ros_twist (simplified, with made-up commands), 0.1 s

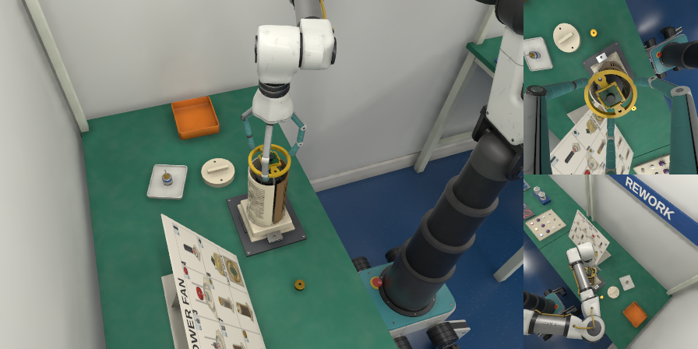R 479 -169 254, 0 0 -100, -55 84 0, 92, tips 0 -52 199, 45 26 200, -46 27 199. Base. Camera 701 428 979, -20 -60 -78, -96 29 3

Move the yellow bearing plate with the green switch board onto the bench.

twist: {linear: {x: 0.001, y: -0.009, z: 0.007}, angular: {x: 0.00, y: 0.00, z: 0.00}}
gripper: {position: 0.077}
thumb: {thumb_x: 0.000, thumb_y: 0.000, thumb_z: 0.000}
index: {index_x: 0.000, index_y: 0.000, index_z: 0.000}
middle: {middle_x: 0.000, middle_y: 0.000, middle_z: 0.000}
cmd_vel: {linear: {x: 0.000, y: 0.000}, angular: {z: 0.00}}
